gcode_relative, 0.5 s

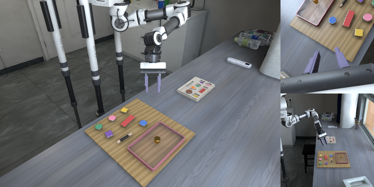R 597 -365 869, 22 -50 -84, -92 -39 -1, 41. Base. Camera 838 -1024 1362, -34 73 -59, 91 42 0

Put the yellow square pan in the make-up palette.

G91 G1 X-72.2 Y-79.7 Z-14.0 A-0.4 B-0.2 C-17.7 S41.4
